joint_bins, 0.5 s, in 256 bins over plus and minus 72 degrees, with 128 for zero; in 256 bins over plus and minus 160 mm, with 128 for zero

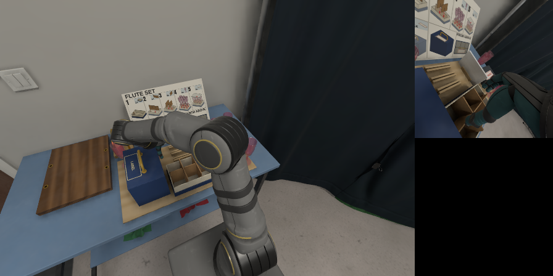R joints 3 25 37 96 -54 87 123, 469 73 1003, -1 -10 -100, 25 -96 9, 66, tips 13 0 105, 18 78 105, 3 79 105. Torso joints 537. Base. Camera 13 125 1512, 64 -30 -71, -42 -91 0

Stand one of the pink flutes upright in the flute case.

116 162 129 76 111 127 97 209 128 128 128 128 128 128 128 128 128 129 128 128 128
